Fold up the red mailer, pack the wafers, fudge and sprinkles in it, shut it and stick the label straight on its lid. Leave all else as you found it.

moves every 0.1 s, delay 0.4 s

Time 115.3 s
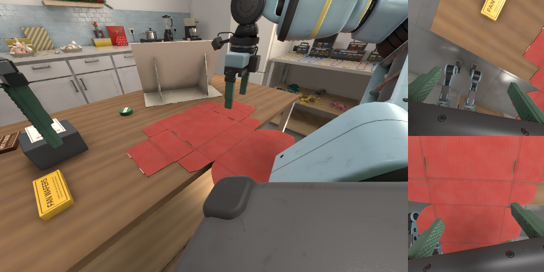C537 R523549358501600500550500587110e593501327 L446530272500600500550500587110e425498201 E440537

hold
R500498500 L500498500
R500494500e501500503 L500494500e498502503
R501488500e503497505 L501488500e497500505
R500483500e503491505 L501483500e498494505
R500479499500500500500e502487504 L500479499e500490504
R500475500e501486504 L500475499e502487504
R500474500e500484503 L500474500500500501500e503485504
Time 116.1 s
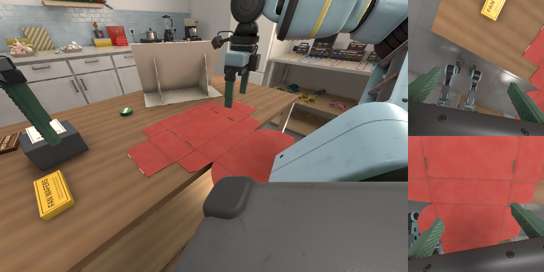C537 R523548358501600500550500587110e593503328 L445530272500600500550500587110e424500202 E440537

R500478500e501484502 L500477501e503484503
R500480500500500500500e501484502 L501480500e502484501
R500479500e501484502 L500480500e502484500
R500480500e501484502 L500480500e502484500
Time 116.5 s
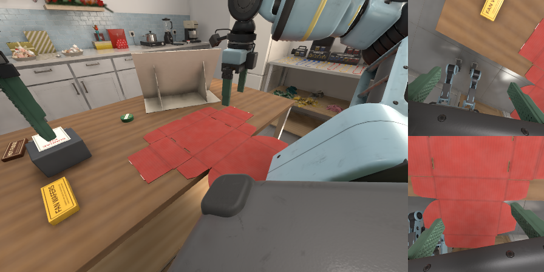C537 R521547359501600500550500587110e592506331 L444528273499600500550500587110e422505205 E440537

R500480500e501484502 L500479500e502483500
R500479500500500501500e501483501 L500478500e503482500
R500480500e502483501 L500480500e503482500
R501480500e501482502 L501480500e502482499
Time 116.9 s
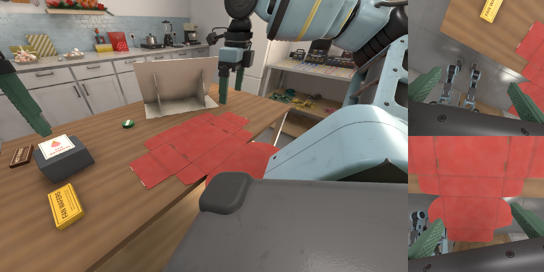C537 R519546360500600500550500587110e590508333 L442528274499600500550501587110e421506207 E440537

R500478500e501480502 L501478500501500500500e503480499
R500478500e500480502 L501478500e504480499
R500480499e501481502 L500480500e504481499
R500479500e501480502 L500480500e505480499
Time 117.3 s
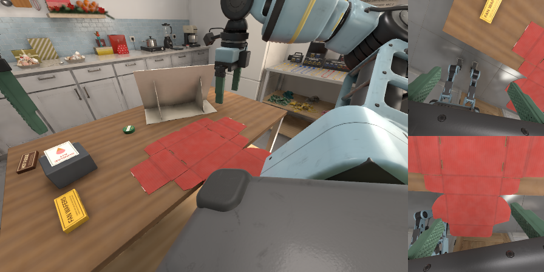C537 R517547362499600500550500587110e588509335 L439528275499600500550501587110e421507209 E440537

R500479500e501479501 L500479500e506479499
R500481500e501480501 L500481500e506481499
R500483500e500481502 L499484500e506483499
R499487501e500481502 L498488500e505485498
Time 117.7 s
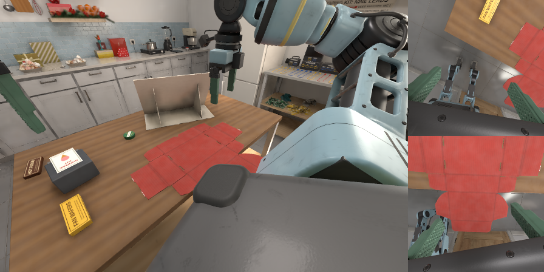C537 R513548364500600500550500587110e584512338 L436529278499600501550500587110e418510211 E440537

R498494501500500499500e499486503 L498494501499500499500e504491499
R499500501e498495503 L498500501e502498501
Re499501502
R500500500 L500500500
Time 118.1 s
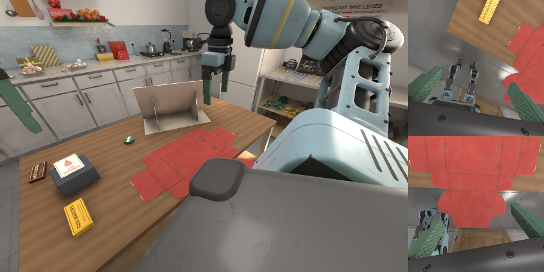C537 R509550366500600500550500587110e580513342 L431531280499600501550500587110e416511213 E440537

hold
R500498499500500500500
E502500
E518500
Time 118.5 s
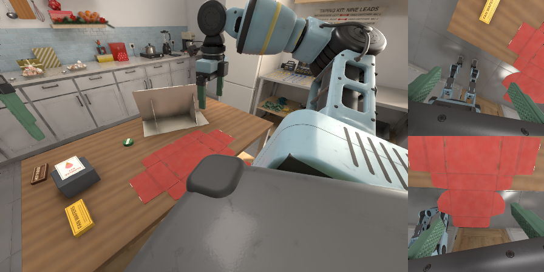C537 R505554369501600500550499587110e576514344 L427536282500600500550500587110e414515214 E440537

E547501
E581502
E609503
E622503
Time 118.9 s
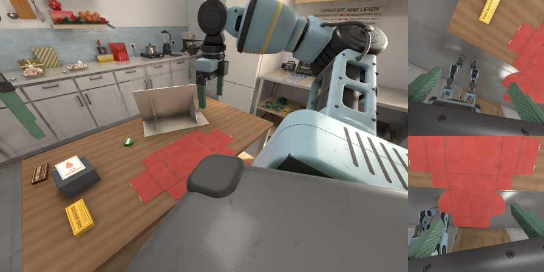C537 R505554368501600500550499587110e576514344 L427535283500600500550500587110e414514214 E441537

R500500500 E618502
E597502
E563501
hold
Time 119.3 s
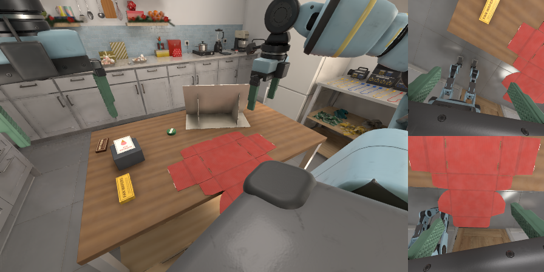C537 R545554361501600500572499569110e606514318 L446535301500600500572500569110e413514239 E457537

hold
hold
hold
hold
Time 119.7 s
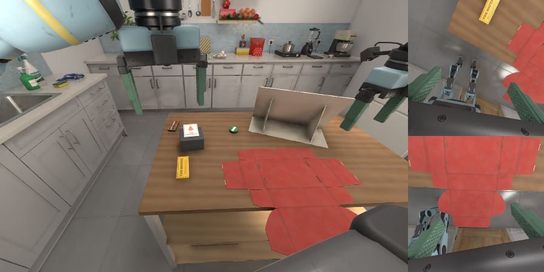C538 R598554329501600500595499531110e635514263 L483535317500600500595500531110e427514276 E483538

hold
R511506526514497499500 L487513489502500500500e474500495
R521511551529493498500 L473528479504500501500e449495485
R520508559534490496500 L466534474504500501500e445492479
R515501559534488494500 L466533473504500501500e450498479
R509495557533487492500 L466533473503500501500
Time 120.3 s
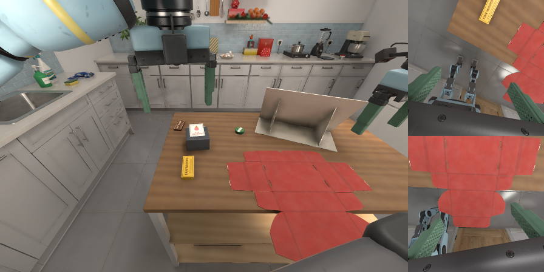C538 R602554325501600500596499527110e636514257 L487535318500600500596500527110e429514279 E485538

R502489553532486490500 L467534474503500501500
R495481548532484489500 L467533475504501501500
R487478543531483488500 L467533474504501501500
R480474537530483486500 L467533474504500501500
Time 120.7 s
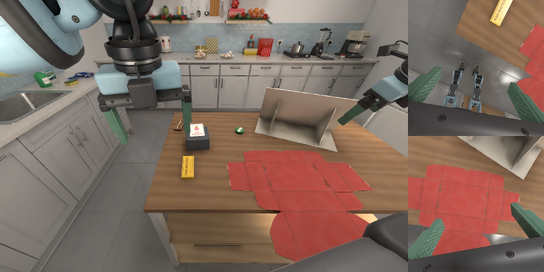C538 R610557348501590544591481536110e642529258 L474548307498600507596500527110e407512271 E485538

R474471532529483485500 L470531476503500501500e469515476
R467469526528483485500 L482518485502500501500
R462467520528483485500 L494505495
R458467513527482484500
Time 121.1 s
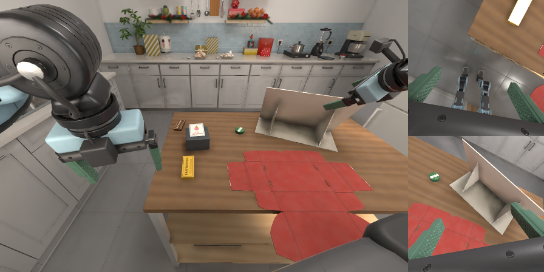C538 R608550369498560580577450540110e643535258 L459563296497599514597500526110e389520263 E485538

R453468507527482484500 L501500501
R448468500527482484500
R445470494526482483500
R445473488526483483500
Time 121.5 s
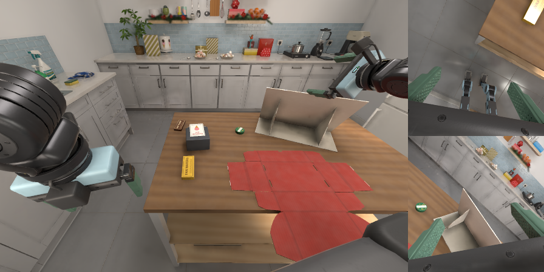C538 R594537381484524596553420529110e642543265 L451572289496598517597500526110e381524256 E485538

R444476483526483483500
R445480478525483483500
R448484475524484484500
R459490477519487488500
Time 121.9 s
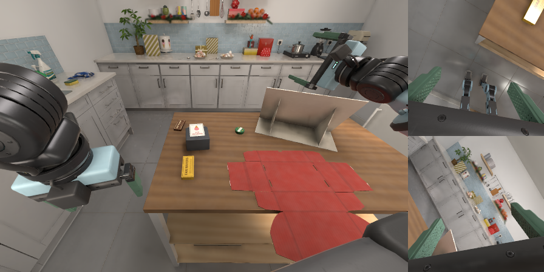C538 R574525381463497593529405508110e638555274 L451572289495598517597500526110e381524256 E485538

R471495482513491491500
R479498486510493493500
R480498486510493493500
R480498486509494493500
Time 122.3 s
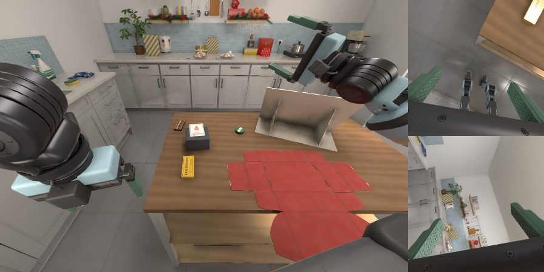C538 R547514371434475571504405470110e634556281 L451572289495598517597500526110e381524256 E485538

R485498489507496495500
hold
hold
hold
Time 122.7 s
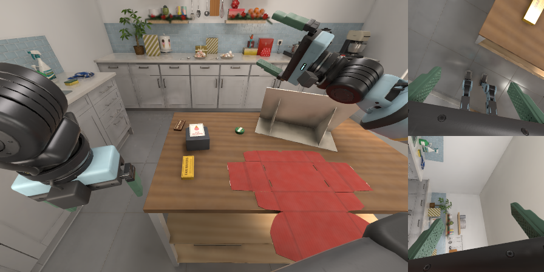C538 R536512364423472557498412453110e633550282 L451572289495598517597500526110e381524256 E485538

R497500498501498499500
R483501486508494494500
R469502474516490489500
R461505467520487486500
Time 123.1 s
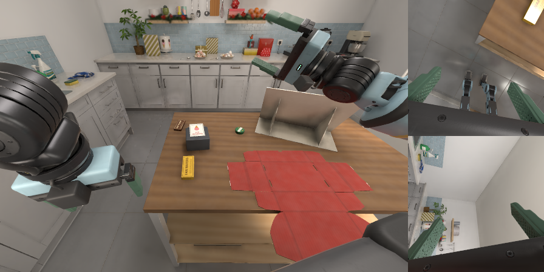C538 R532512361420472553496415447110e633548283 L451572289495598517597500526110e381524256 E485538

R459510462523485483500
R460516458525483481500
R463520458525483481500
R468525459524483481500
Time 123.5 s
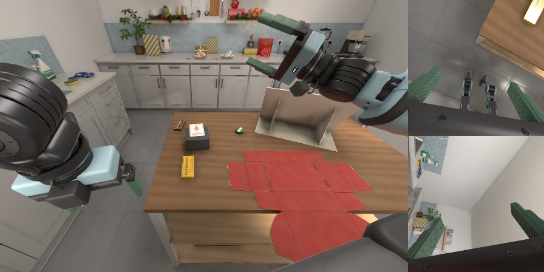C538 R528512357415472545494420440110e632544284 L451571289495598517597500526110e381524256 E485538

R473529461524483481500
R478532464525483480500
R483535467525483480500
R489537471524484480500e486478506
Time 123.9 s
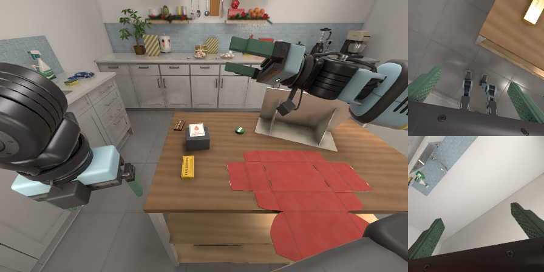C538 R509519337401488511496453412110e627536289 L451572289495598517597500526110e381524256 E485538

R494539476523484479500
R500539480523484478500
R505540486523484478500
R510539491523484478500e485476502
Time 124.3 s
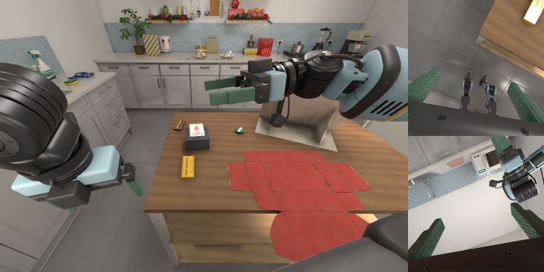C538 R500531323402513489509484402110e622529293 L451572289495598517597500526110e381524256 E485538

R515537496523485477500e485479502
R520533502522486476500e486485503
R524531508522487475500e487489504
R528525513522487474500e488490504
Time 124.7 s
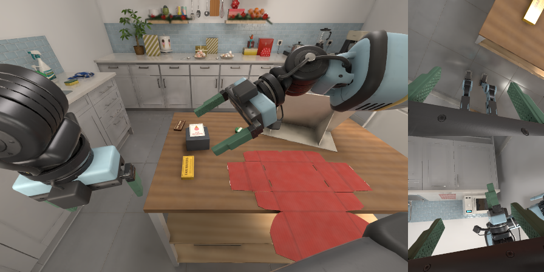C538 R499551313418553477536515408110e616520296 L451572289495598517597500526110e381524256 E485538

R531519516521488474500e489494505
R534514520521489473500e489493504
R537508524520490472500e490494504
R531502521516493478500
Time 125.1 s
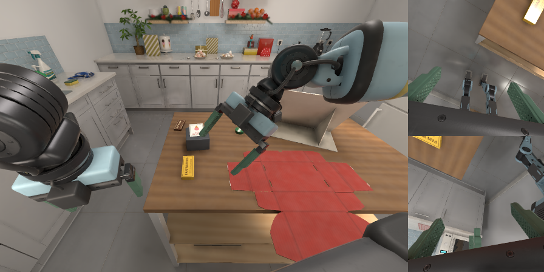C538 R508565313448584485563527427110e610513297 L451572289496598517597500526110e381524256 E485538

R515500510509497488500
R504500502
hold
hold
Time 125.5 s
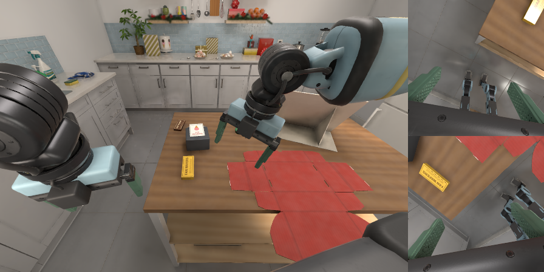C538 R523572323486599509584517448110e606511298 L451572289495598517597500526110e381524256 E485538

hold
B500497500
B499494499
B499490498
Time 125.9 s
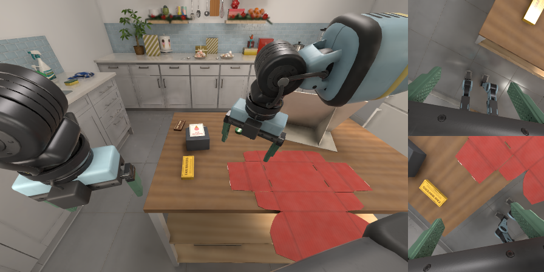C538 R527572325496598517586512451110e604509298 L451572289496598517597500526110e381524256 E485538

B498487497
B498483497
B497480497
B497478496
B497475495
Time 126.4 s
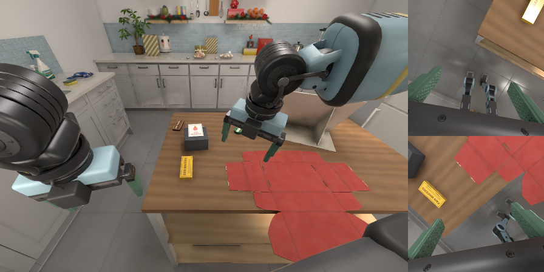C538 R527572325496598517586512451110e605509298 L451572289496598517597500526110e381524256 E485538

B497472495
B496470495
B496468495
B496467494
